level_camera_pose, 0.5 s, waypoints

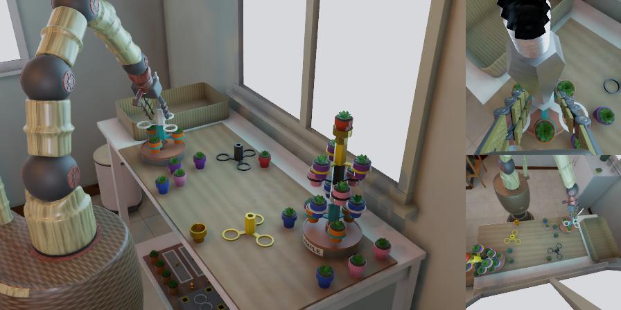R -292 792 1689, 14 88 46, 96 0 -29, 49. Base. Camera 992, -1 50 87, 100 2 0
R427698672514588546596500471049 B500500500

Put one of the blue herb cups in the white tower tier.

R426684659514588545596500471048
